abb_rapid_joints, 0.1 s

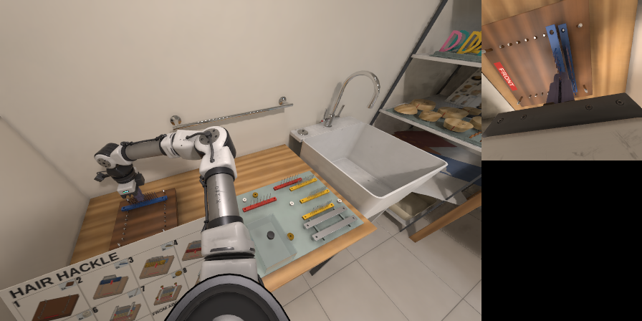R joints 8 102 -105 86 103 -76 -24, 718 321 865, 0 0 -100, 99 17 0, 2. Torso joints 618. Base. Camera 253 -15 1418, 74 -14 -66, -18 -98 0
MoveAbsJ [7.6,101.8,-104.5,86.2,103.0,-76.3,-24.0], vmax, fine, tool0;
g_MoveTo 2.1;
Set_torso [618.5];
Set_base [0.0,0.0,0.0];

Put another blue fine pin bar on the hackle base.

MoveAbsJ [7.5,101.3,-104.9,86.2,102.5,-75.9,-23.9], vmax, fine, tool0;
g_MoveTo 0.0;
Set_base [-0.1,-0.1,0.0];
